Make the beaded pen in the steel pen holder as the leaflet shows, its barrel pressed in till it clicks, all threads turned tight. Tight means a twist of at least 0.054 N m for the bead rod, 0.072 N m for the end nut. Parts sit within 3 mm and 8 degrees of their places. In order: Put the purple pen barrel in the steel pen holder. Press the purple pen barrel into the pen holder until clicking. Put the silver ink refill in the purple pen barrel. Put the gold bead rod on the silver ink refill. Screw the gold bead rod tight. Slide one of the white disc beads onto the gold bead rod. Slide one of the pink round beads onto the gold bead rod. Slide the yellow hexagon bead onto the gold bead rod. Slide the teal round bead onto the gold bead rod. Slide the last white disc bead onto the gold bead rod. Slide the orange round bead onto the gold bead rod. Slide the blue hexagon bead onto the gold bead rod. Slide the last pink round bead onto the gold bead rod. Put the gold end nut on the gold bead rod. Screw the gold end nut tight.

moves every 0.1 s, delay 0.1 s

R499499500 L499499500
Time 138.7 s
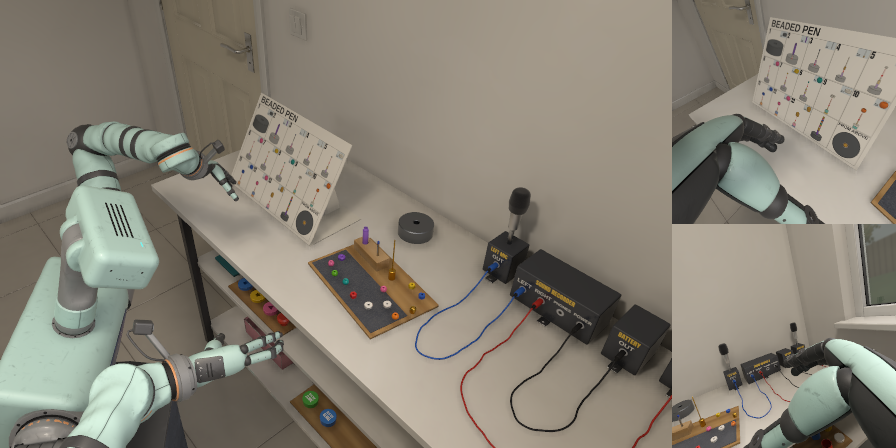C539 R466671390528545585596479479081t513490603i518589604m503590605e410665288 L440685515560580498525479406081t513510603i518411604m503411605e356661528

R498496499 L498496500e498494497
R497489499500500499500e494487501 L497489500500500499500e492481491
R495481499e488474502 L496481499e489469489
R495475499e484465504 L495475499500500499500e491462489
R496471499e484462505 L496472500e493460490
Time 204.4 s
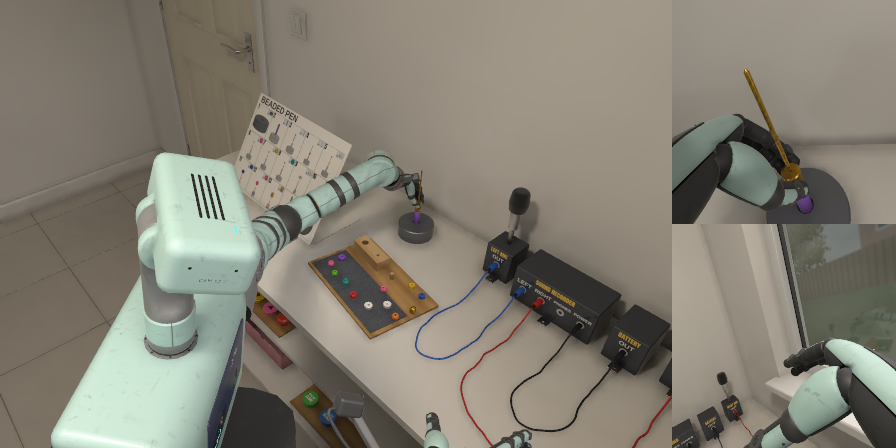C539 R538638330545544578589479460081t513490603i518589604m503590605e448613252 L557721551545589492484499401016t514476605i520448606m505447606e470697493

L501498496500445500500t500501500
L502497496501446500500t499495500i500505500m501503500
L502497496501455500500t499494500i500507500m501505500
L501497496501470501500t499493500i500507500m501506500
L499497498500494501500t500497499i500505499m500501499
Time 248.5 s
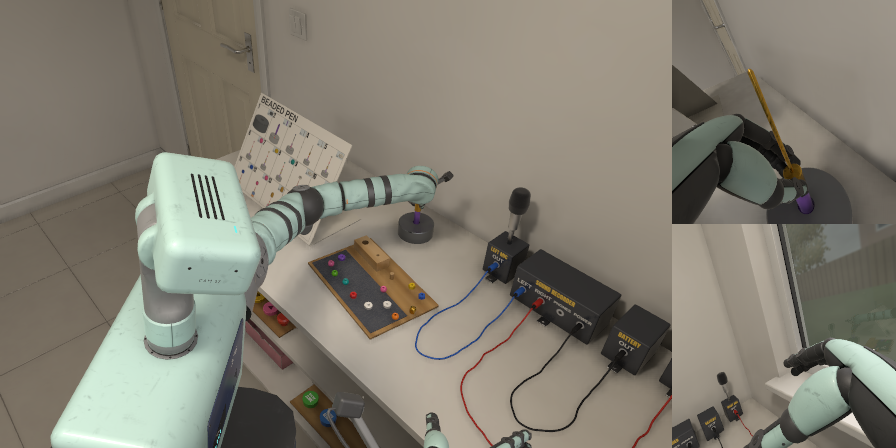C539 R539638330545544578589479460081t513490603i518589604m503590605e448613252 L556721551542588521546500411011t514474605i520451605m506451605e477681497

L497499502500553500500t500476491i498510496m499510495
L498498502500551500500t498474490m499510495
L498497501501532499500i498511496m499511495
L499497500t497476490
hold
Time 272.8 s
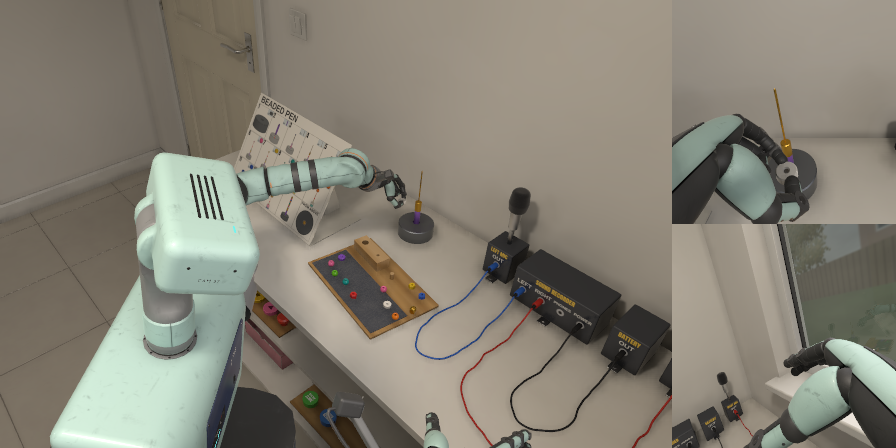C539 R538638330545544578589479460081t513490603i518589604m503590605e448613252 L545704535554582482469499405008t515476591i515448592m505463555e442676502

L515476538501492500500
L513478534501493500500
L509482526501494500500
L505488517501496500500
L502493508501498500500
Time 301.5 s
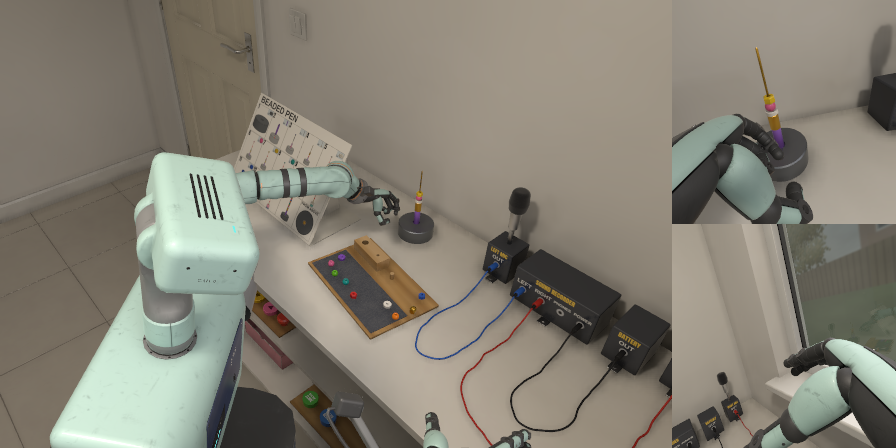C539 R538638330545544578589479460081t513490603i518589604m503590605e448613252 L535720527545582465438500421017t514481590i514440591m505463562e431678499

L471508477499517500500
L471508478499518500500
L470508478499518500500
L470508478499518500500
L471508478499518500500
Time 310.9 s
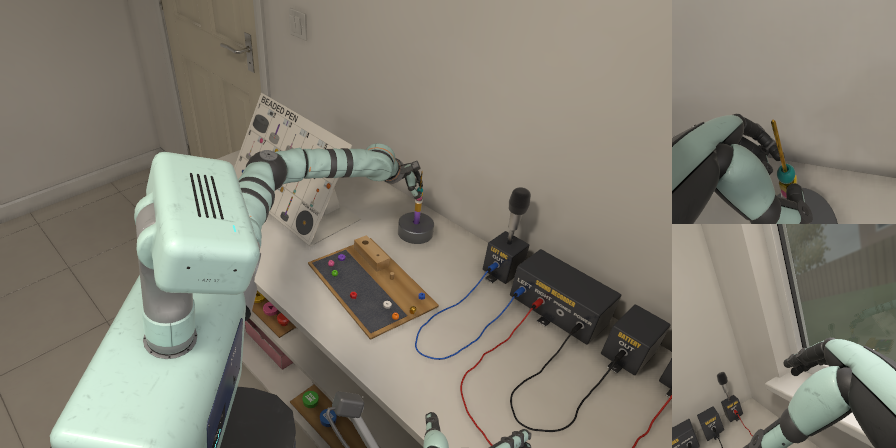C539 R538638330545544578589479460081t513490603i518589604m503590605e448613252 L558712552556582489481500402018t514482591i514440592m505463560e462665503

L490495501
L482494501
L477497492500501500500
L476501481500503500500
L478505469500505500500
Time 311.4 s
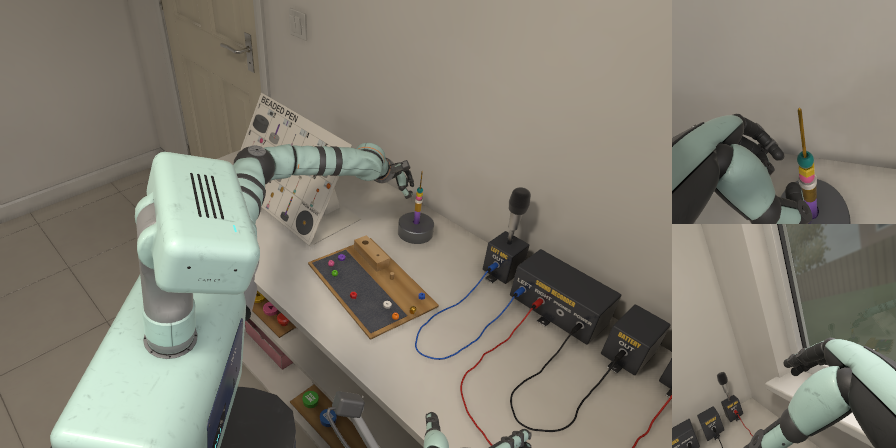C539 R538638330545544578589479460081t513490603i518589604m503590605e448613252 L549712548556582488479500402017t514481590i514440592m505463562e452662503

L482508459500507500500
L483510455500507500500
L483511454499507500500
L484512454499507500500
L484512454499507500500
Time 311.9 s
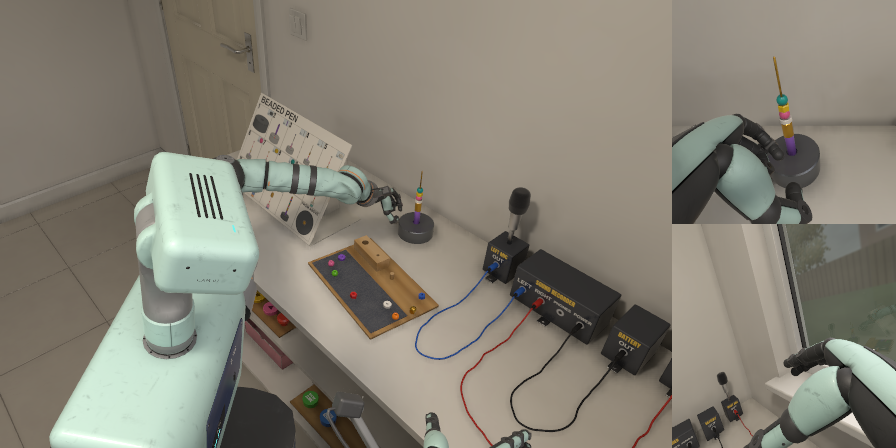C539 R538638330545544578589479460081t513490603i518589604m503590605e448613252 L540718525554582482467501406017t514481590i514440592m505463562e436669502

L483512453499508500500e480511494
L483512453499508500500e480511493
L483512454499508500500e483514492
L483512454499507500500e483513492
L483512454499507500500
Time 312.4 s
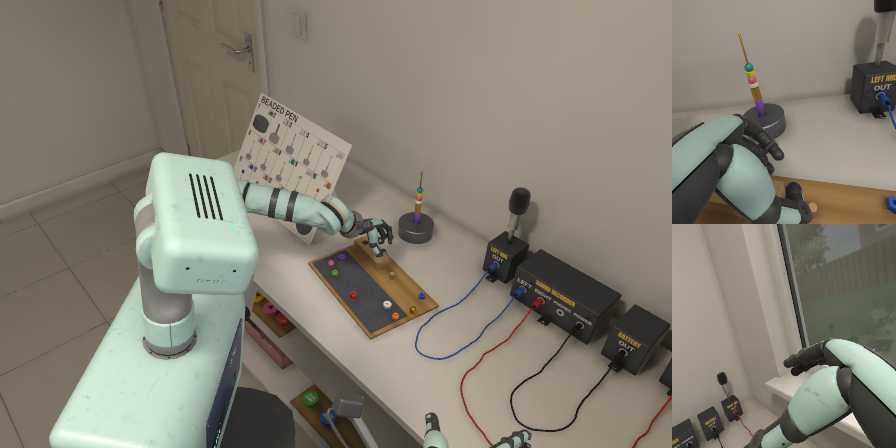C539 R538638330545544578589479460081t513490603i518589604m503590605e448613252 L531725500551582475455500411017t514481590i514440592m505463562e425676497

L485512455500507500500
L489515460500507500500
L493518468499505500500
L498517481499503500500
L502515492
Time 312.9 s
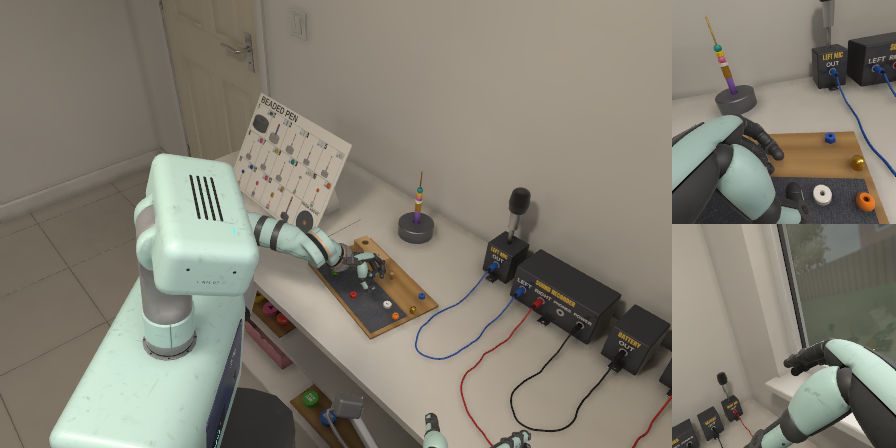C539 R538638330545544578589479460081t513490603i518589604m503590605e448613252 L526734482549582470447500415017t514481590i514440592m505463562e421687493

L502508497
L500501499
hold
hold
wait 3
L500498501
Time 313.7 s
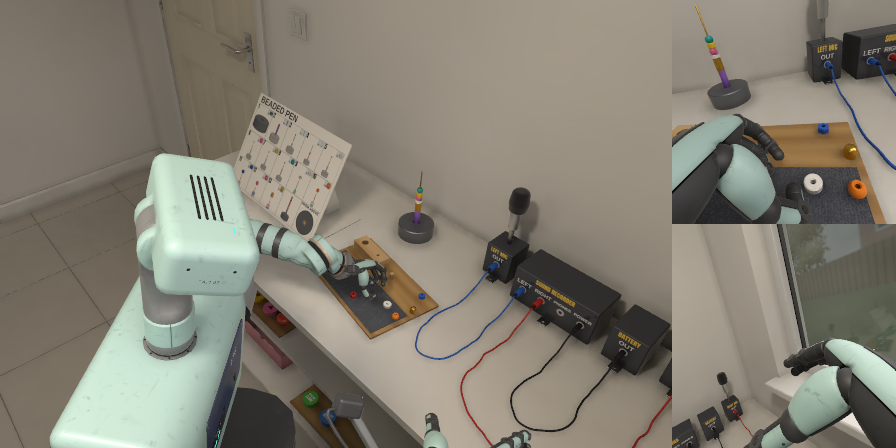C539 R538638330545544578589479460081t513490603i518589604m503590605e448613252 L527736481548582469447500416017t514481590i514440592m505463562e421689492

hold
hold
hold
L503506496e505505500
L507513493
L509515493
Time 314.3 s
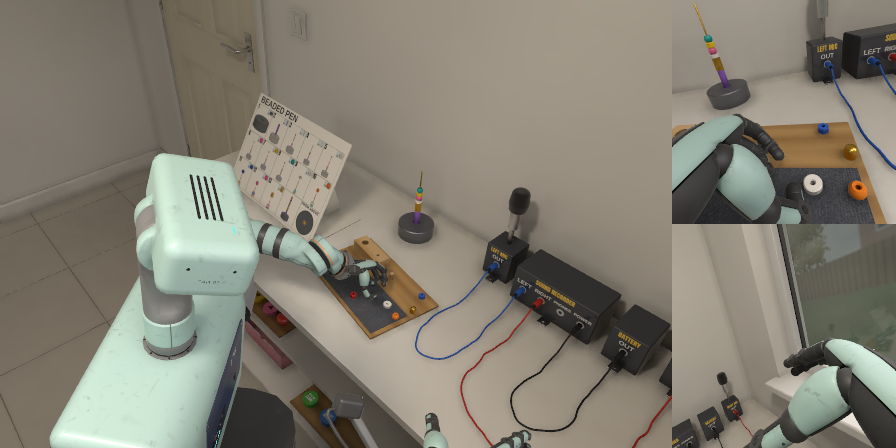C539 R538638330545544578589479460081t513490603i518589604m503590605e448613252 L528738481549582469446500416017t514481590i514440592m505463562e424692492

L508514494
L506511495
L504508496
L502503497
hold
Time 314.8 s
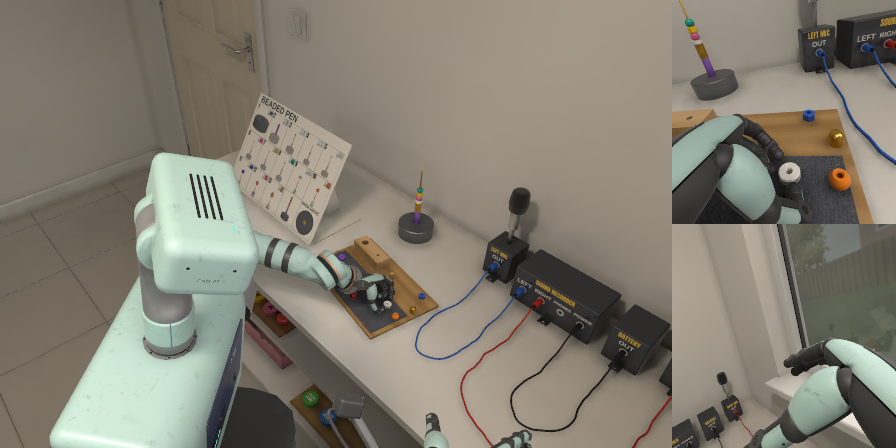C539 R538638330545544578589479460081t513490603i518589604m503590605e448613252 L532745478549582469447500415017t514481590i514440591m505463562e427698490

hold
Lt500498500i500502500
Lt500496500i500505500
hold
Lt500496501i500504501
Li500504501
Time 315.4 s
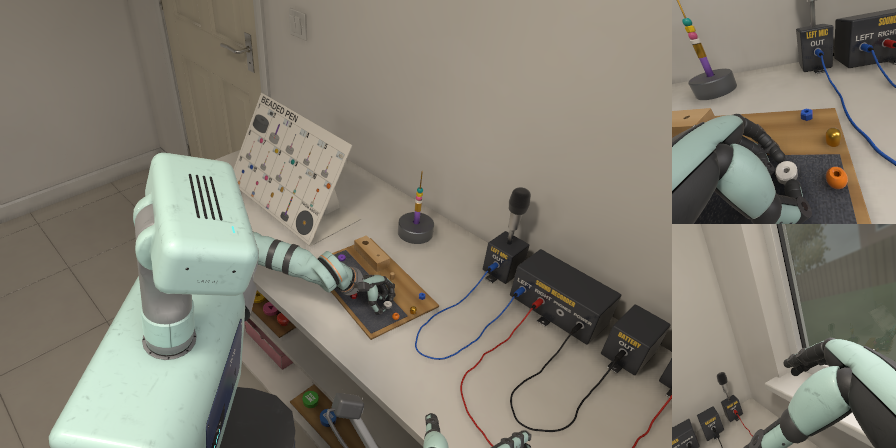C539 R538638330545544578589479460081t513490603i518589604m503590605e448613252 L532745478548582469446500416012t515478590i514444591m505463562e427698490

Li501505500
Lt500497500i501505500
Lt499500499i500501499
Lt499498498i500503498m500500498
Lm500500497
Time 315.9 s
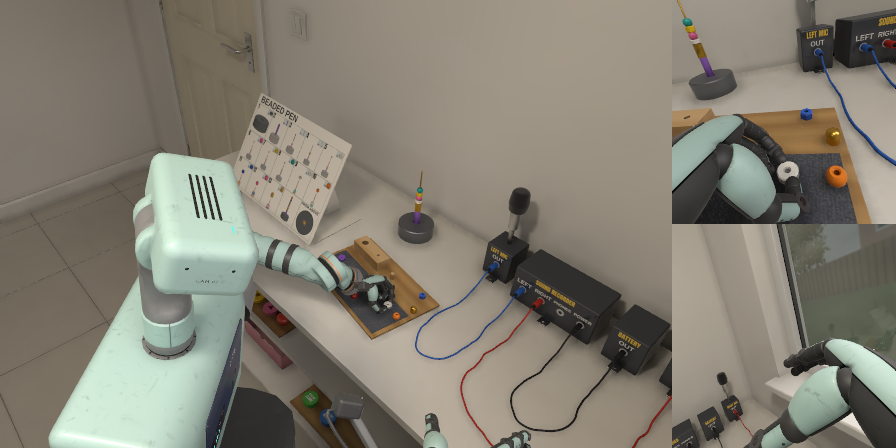C539 R538638330545544578589479460081t513490603i518589604m503590605e448613252 L532745478548582469446500416009t515477591i515448592m505463562e427698490

Lt500496499i501504499
Lm500500497
hold
hold
L499494500m500500497
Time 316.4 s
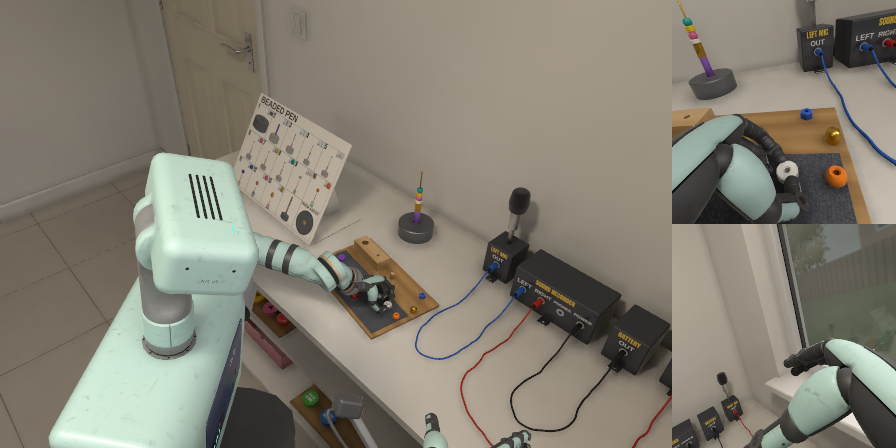C539 R538638330545544578589479460081t513490603i518589604m503590605e448613252 L532745478549582469447500415007t515476590i515448592m506463557e427698490

L499489501
L501480504500499500500t500498499i500503499
L502474509500498500500t500499499m500499500e504482510
L505472523500495500500m500500501e506478512
L509471536500491500500m500500502e508479512
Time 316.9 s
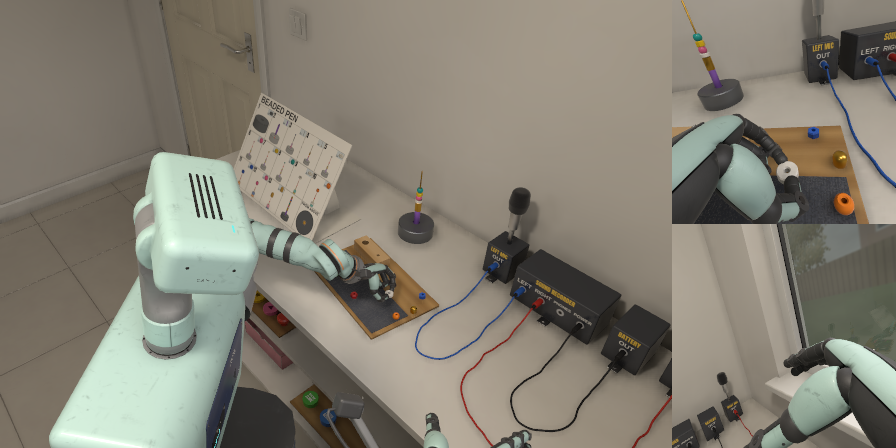C539 R538638330545544578589479460081t513490603i518589604m503590605e448613252 L534735483549582471450500413008t515476590i515448592m506463555e429691494

L511471542500490500500e510480511
L511471544500490500500e510480510
L511471544501489499500e510481509
L511471544501489499500t500498499e513483508
L511471544501490500500i501504498m500500499
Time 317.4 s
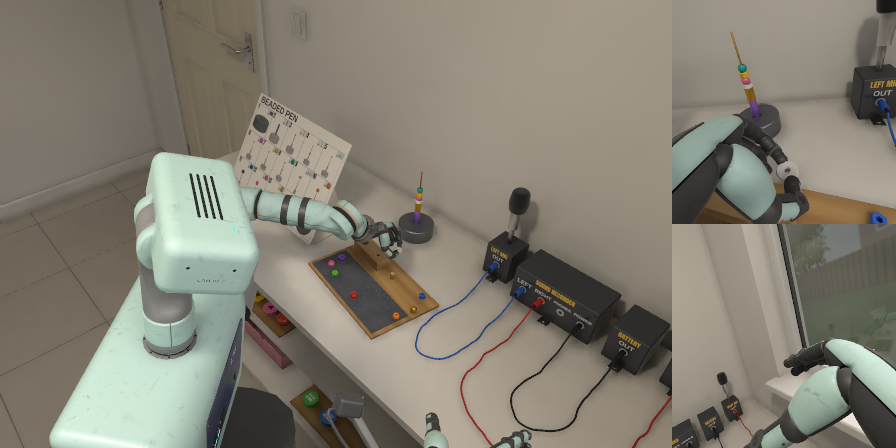C539 R538638330545544578589479460081t513490603i518589604m503590605e448613252 L541720508554582481468499405008t515476590i515448592m505463557e435679500

L511471543501490500500t500497499m500500498
L511471543501489500500
L511471544501489500500
L511471544501489500500
L510472543501489500500
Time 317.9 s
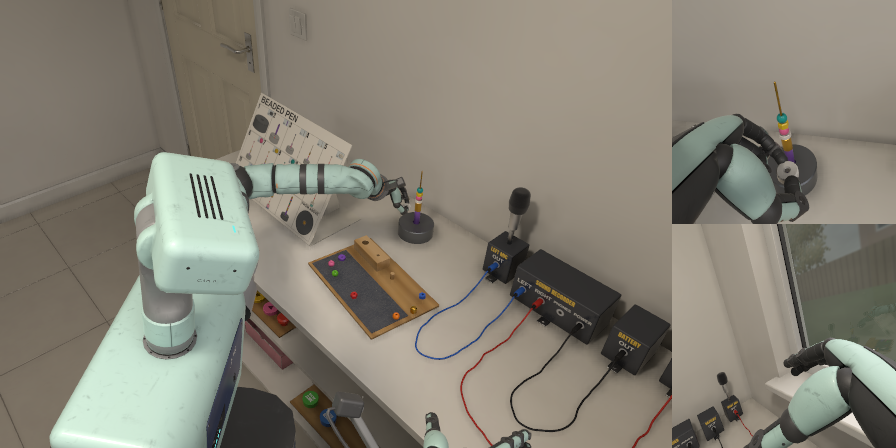C539 R538638330545544578589479460081t513490603i518589604m503590605e448613252 L547705533556582492486499401008t515476591i515448592m506463555e445671503

L510473541501490500500e523481502
L509474538501491499500e525480502
L507480529501493499500
L504486519501495500500
L501492509501497500500t500498499
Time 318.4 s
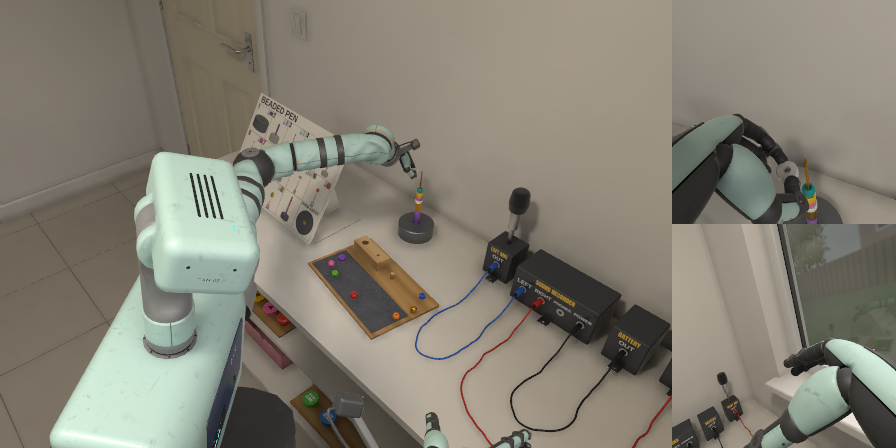C539 R538638330545544578589479460081t513490603i518589604m503590605e448613252 L552694551557582500501499400008t515476591i515448592m506463555e456662503

L499496502t500499499i500502499
Lm500500501
hold
Lm500500502
hold
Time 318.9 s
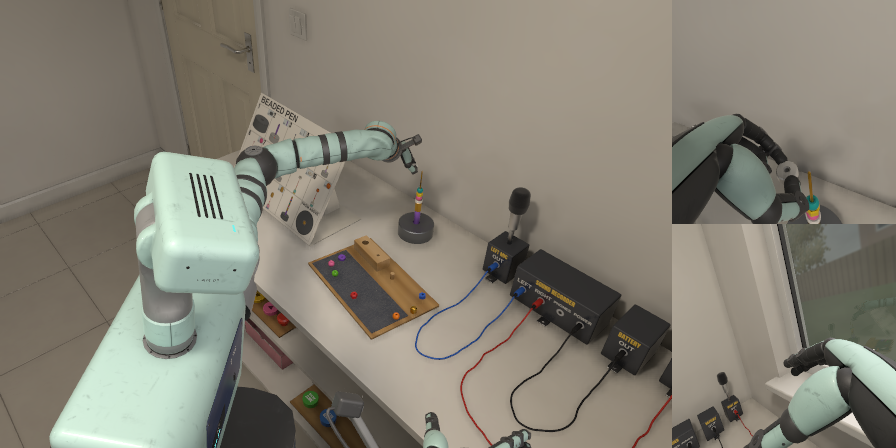C539 R538638330545544578589479460081t513490603i518589604m503590605e448613252 L552694552557582501502500400008t515476590i515448592m506463556e457662503

L499499499
L499499498
hold
hold
hold
L507499500
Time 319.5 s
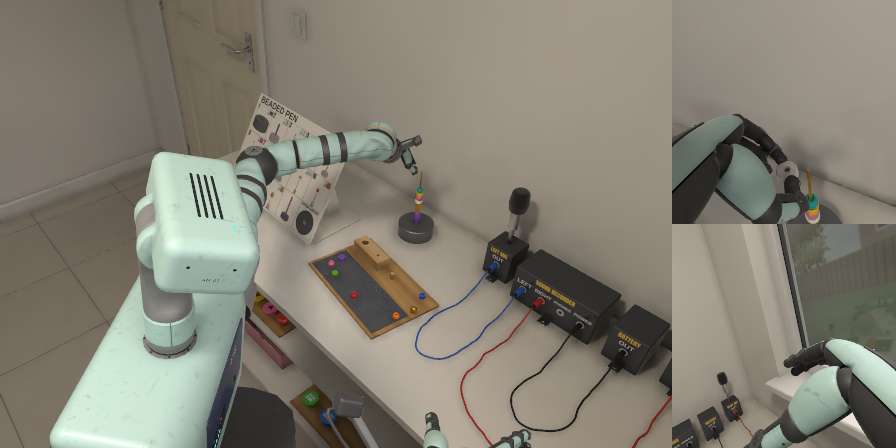C539 R538638330545544578589479460081t513490603i518589604m503590605e448613252 L552694551557582501502500400008t515476590i515448592m506463557e457662503

L514500500
L512502500
L506506499
L501509499
L499511499
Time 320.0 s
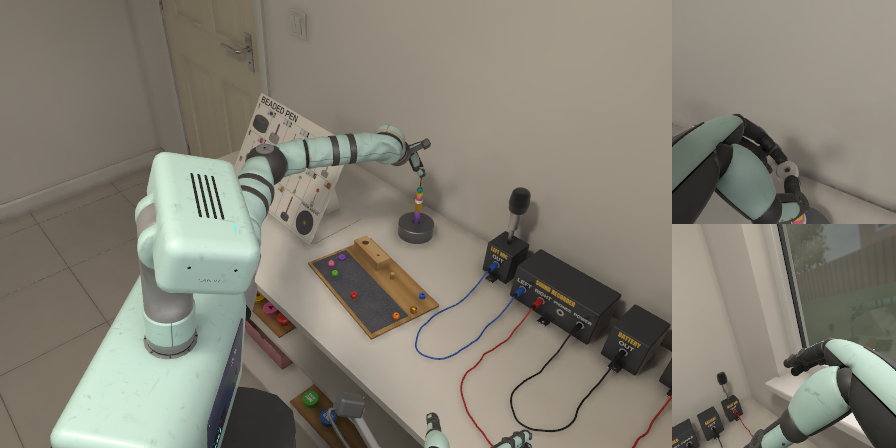C539 R539638330545544578589479460081t513490603i518589604m503590605e448613252 L558698552557582501502500400008t515476590i515448592m506463557e462661503

L498516499
L498522499
L499521499
L499516499
L499507499
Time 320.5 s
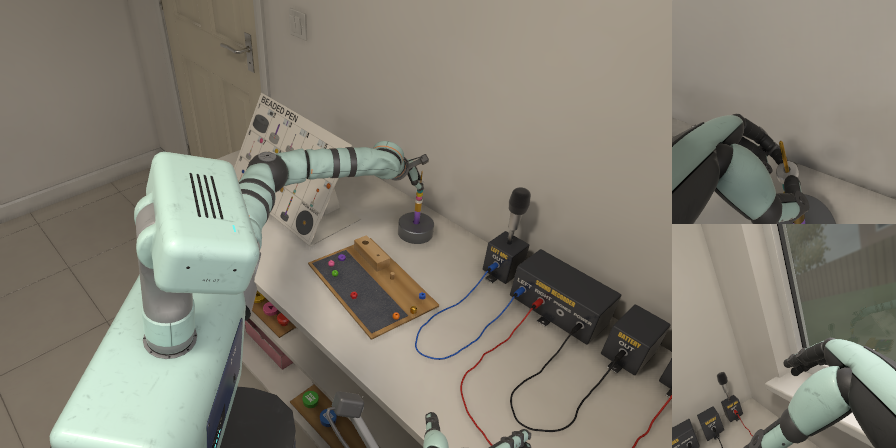C539 R538638330545544578589479460081t513490603i518589604m503590605e448613252 L558708552557582501502500400008t515476590i515448592m506463557e462667503

hold
L498498499
hold
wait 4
L498497500
hold
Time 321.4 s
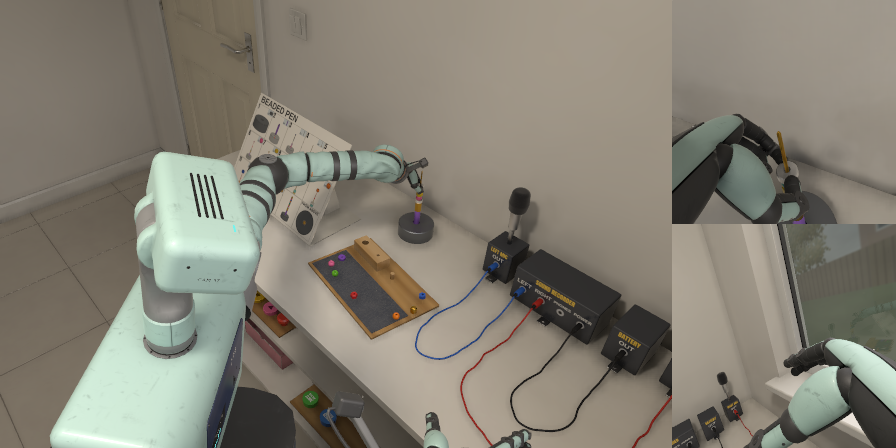C539 R538638330545544578589479460081t513490603i518589604m503590605e448613252 L558709552557582501502500400008t515476590i515448592m506463557e462667503

hold
L499498499t500499500
Lt500499500i500501500
Lt500501500i500499500
Lt500501500
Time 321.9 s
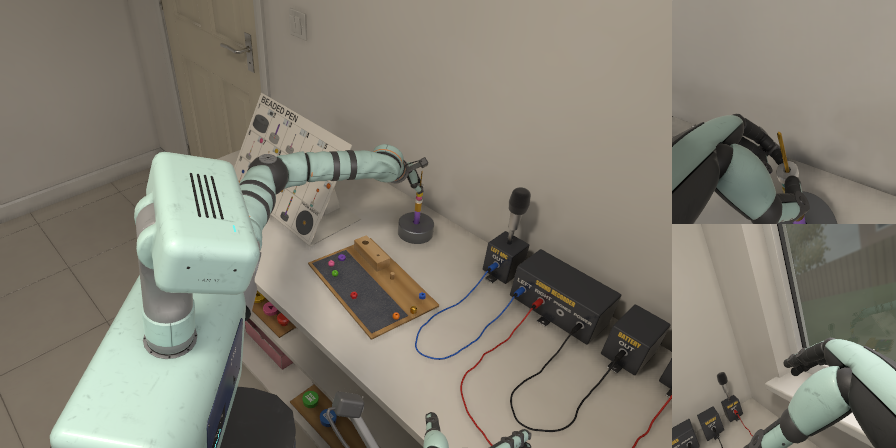C539 R538638330545544578589479460081t513490603i518589604m503590605e448613252 L558709552558582501502500400009t515476591i515447592m506463557e462667503

Lt500502500i500498500
L499497499t500503501i500497500
Lt499506501i499493500m500500501
Lt499504500m500500503
Lt499501499m500500504
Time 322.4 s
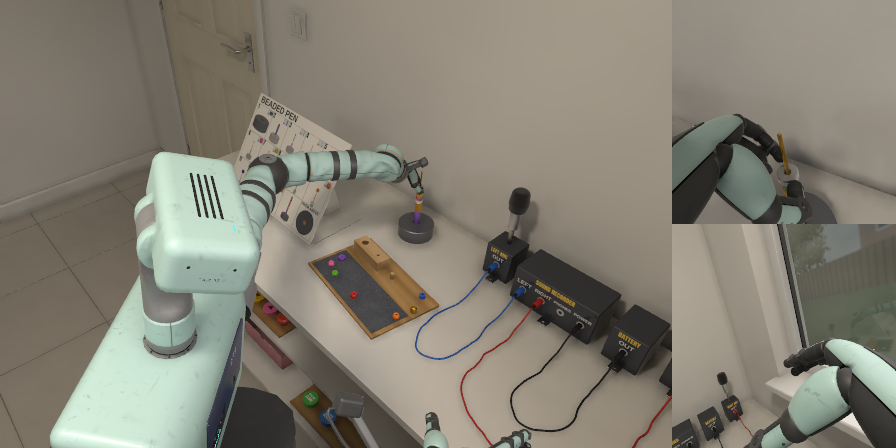C539 R538638330545544578589479460081t513490603i518589604m503590605e448613252 L558709552557582501502500400017t514482591i514441592m505463558e462667503

hold
L497498499m500500502e501496501
L489496499
L481494496m500500501
L477496487500503500500
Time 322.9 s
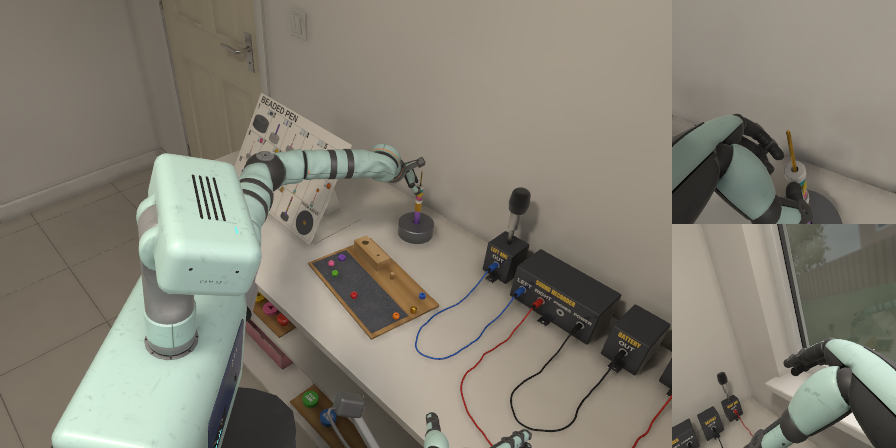C539 R539638330545544578589479460081t513490603i518589604m503590605e448613252 L554708551558582501502500400017t514481590i514439592m505463562e458665503

L477501476500507500500
L481506464500510500500i500501499
L485510455500513500500
L487513452500514500500e474509497
L487513451499514500500
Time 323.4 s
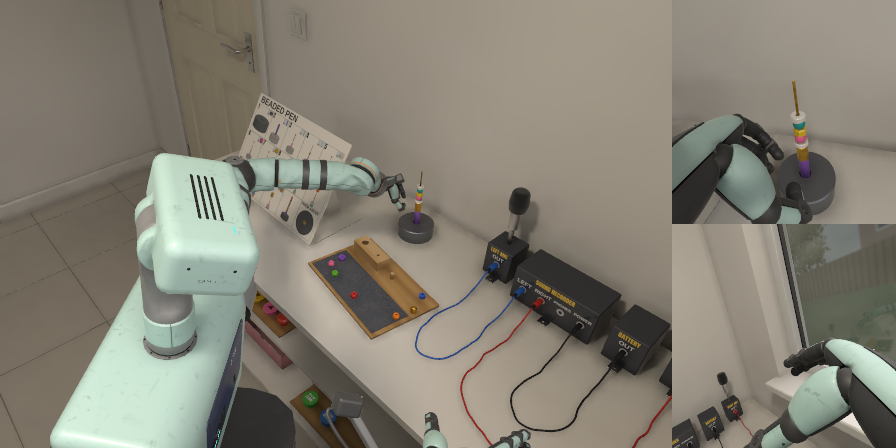C539 R538638330545544578589479460081t513490603i518589604m503590605e448613252 L544713532557582491483501402017t514481590i514440591m505463562e441669502

L487513450499515500500
L487513450499515500500
L487513451499514500500
L487513451499515500500e484506495
L487514450499515500500e487505495
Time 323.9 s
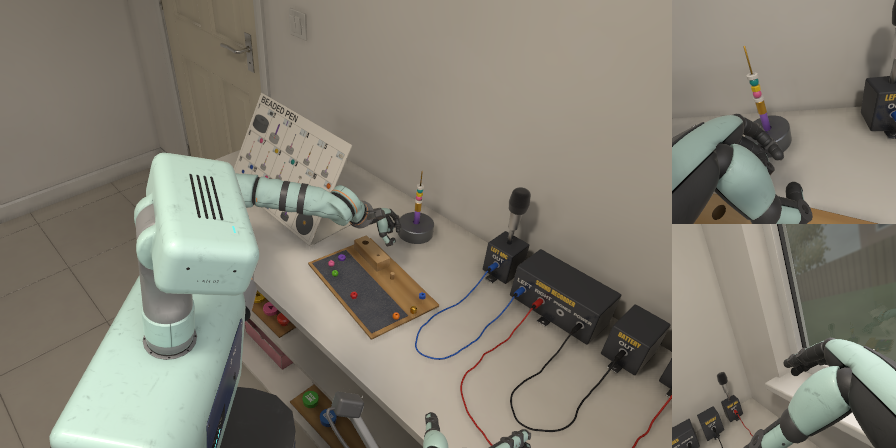C539 R538638330545544578589479460081t513490603i518589604m503590605e448613252 L537720505552582476458500409017t514481590i514440591m505463562e430674500

L487514450500515500500
L487513450500515500500
L488514451499514501500
L491516456499512501500
L494518464499510500500
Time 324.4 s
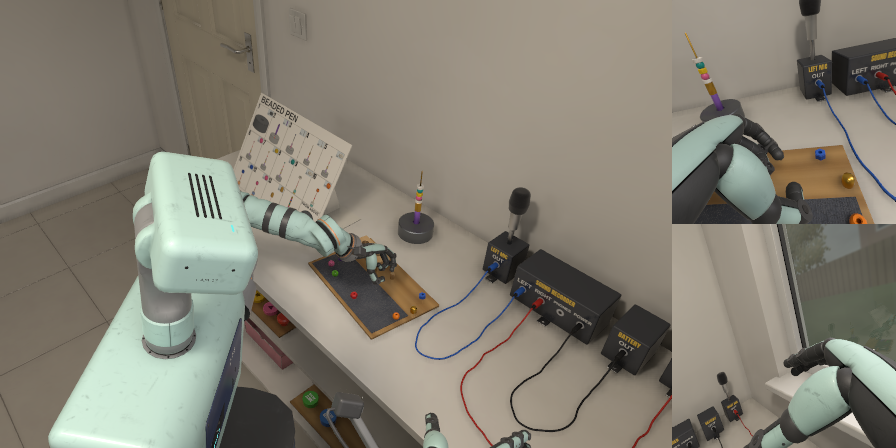C539 R538638330545544578589479460081t513490603i518589604m503590605e448613252 L531729479544582464437501423017t514481590i514440591m505463562e426681497

L499518477499506500500e503515497
L502516489e506512498
L502509496
hold
hold
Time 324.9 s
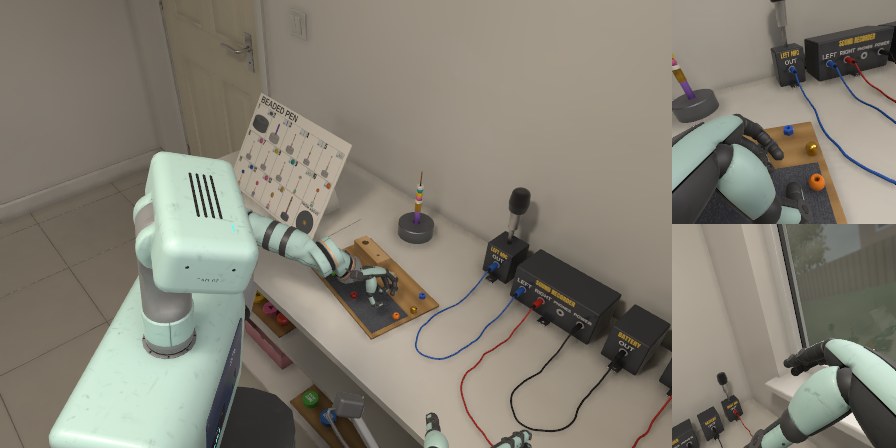C539 R538638330545544578589479460081t513490603i518589604m503590605e448613252 L531736473542582461433500426017t514481590i514440591m505463562e427687495

hold
L504506495
L508513492
L509515491
L508515491
L507512492
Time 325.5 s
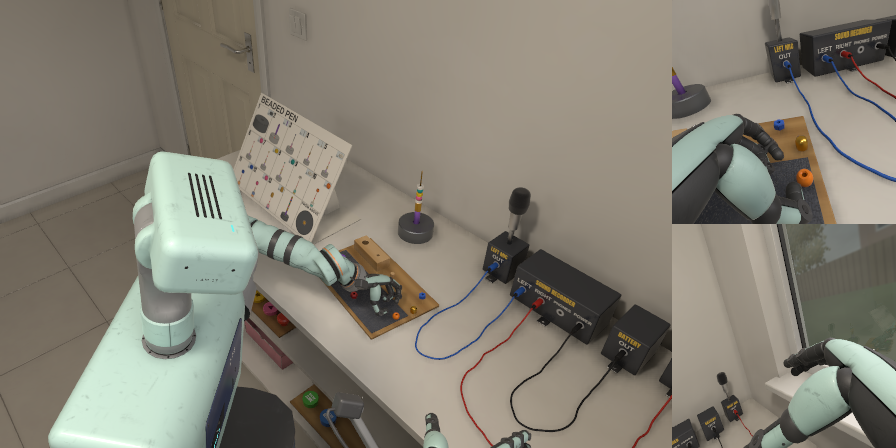C539 R538638330545544578589479460081t513490603i518589604m503590605e448613252 L535742470542582461433500426017t514481590i514440591m505463562e431695493

L504508495
L501503497
L500500499
hold
Lt500497500i500502500
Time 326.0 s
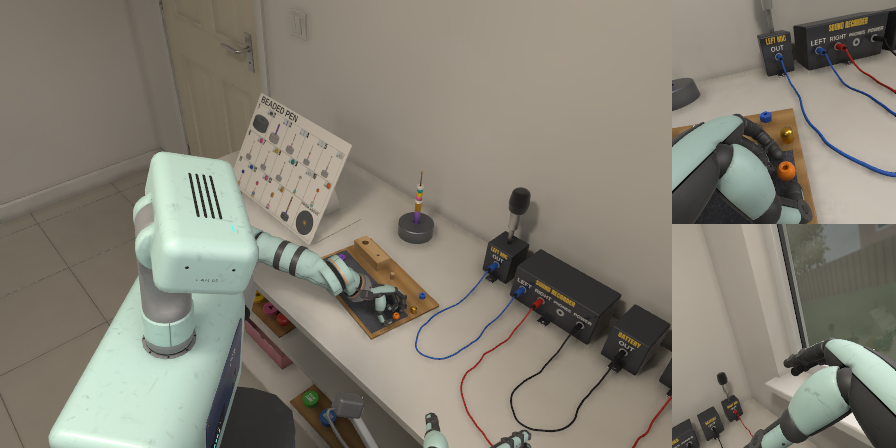C539 R538638330545544578589479460081t513490603i518589604m503590605e448613252 L537745468542582461433500426017t514481590i514440591m505463562e433698492

Lt500495500i500505500
hold
Lt500497500i500505500
Lt500498500i501505500
Lt500498500
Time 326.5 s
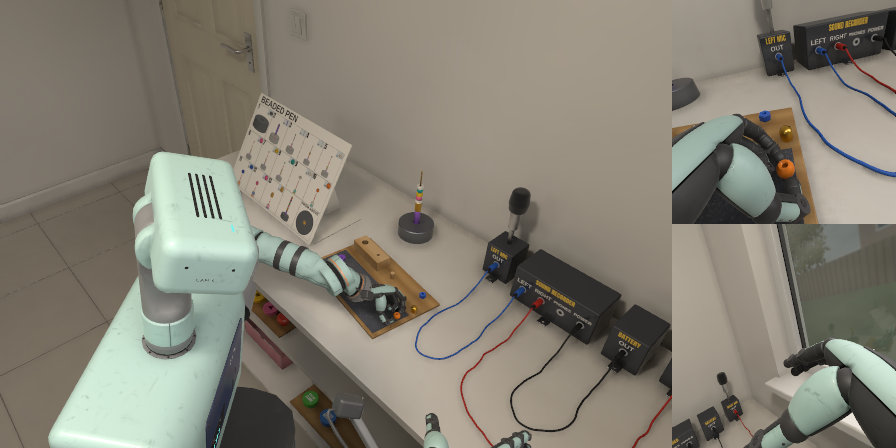C539 R538638330545544578589479460081t513490603i518589604m503590605e448613252 L537745468542582461433500426009t515476590i515447591m505463562e433698492

Lt500498500i501505500
Lt500497500i500505500
Lt500500499i500501499
Lt500498498i500501498m500500497
Lt500499499
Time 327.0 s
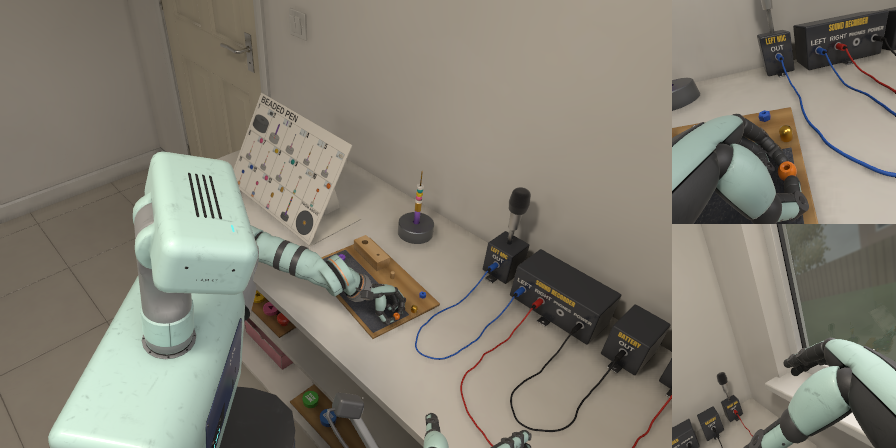C539 R538638330545544578589479460081t513490603i518589604m503590605e448613252 L537745468542582461433500426007t515475590i515449591m506463561e433698492

Lt500497500i500502500
Lt500498500m500500498
Lm500500498
hold
hold
hold
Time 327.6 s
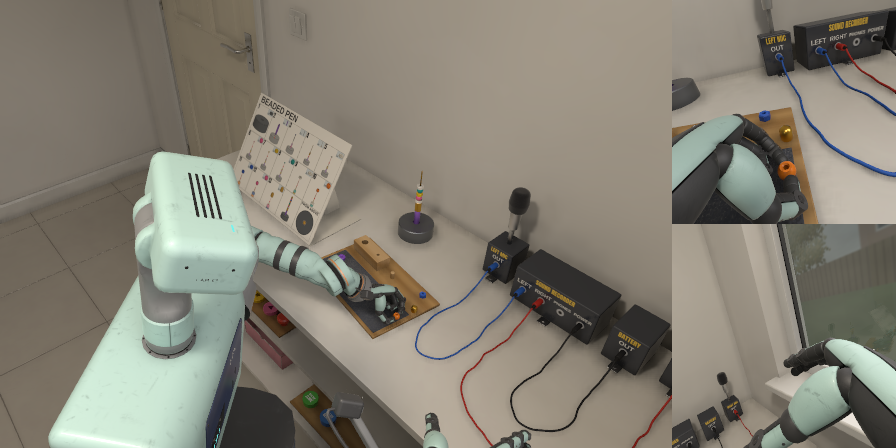C539 R538638330545544578589479460081t513490603i518589604m503590605e448613252 L537745468542582461433500426006t515475590i515449592m506463557e433698492

hold
L500499500
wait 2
L499494500
L499489500
L500481503
L500475508500498500500e502482510
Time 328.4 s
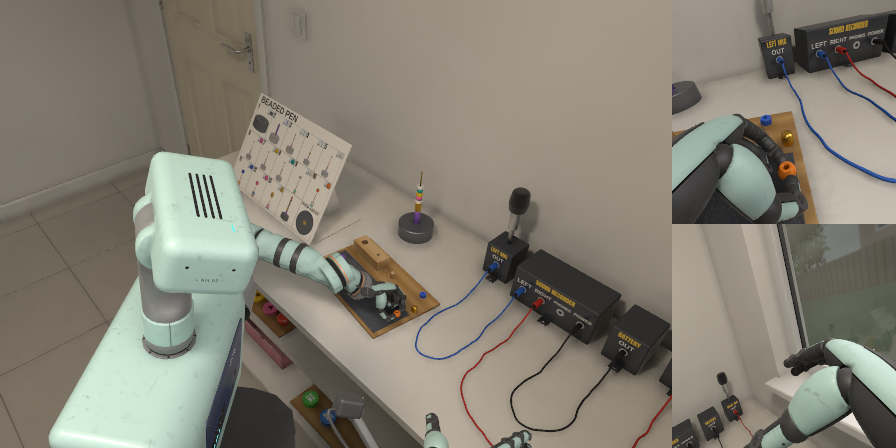C539 R538638330545544578589479460081t513490603i518589604m503590605e448613252 L537741469542582461433500426006t515475590i515449592m506463557e433695493

L503473522500494500500e502480510
L506474535500490499500e502479509
L507474543500489499500e502481507
L507475545500488500500e503482507
L507475545500488500500i501504498
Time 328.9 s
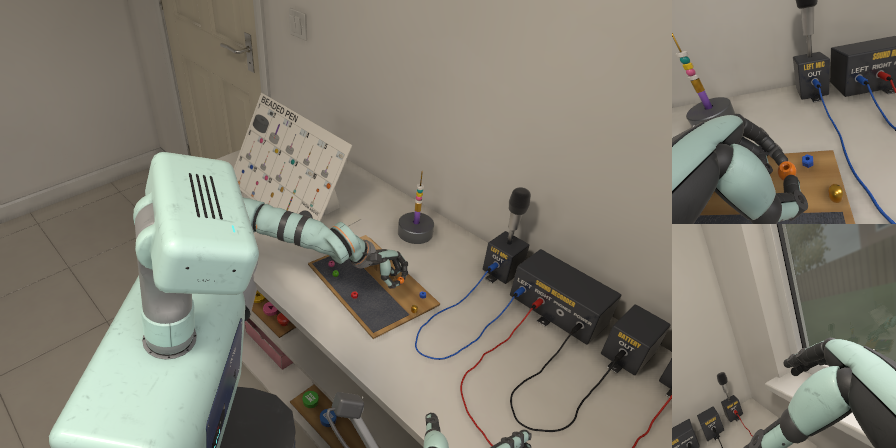C539 R538638330545544578589479460081t513490603i518589604m503590605e448613252 L540728488548582469446499416006t515475590i515449592m506463557e434684498

L508474544501488500500t500497499m500500499
L507474544501487500500i501504498
L507475544501487500500t500496499m500500498
L507475545501488500500i501504498e512485505
L507474545501488499500e513484505
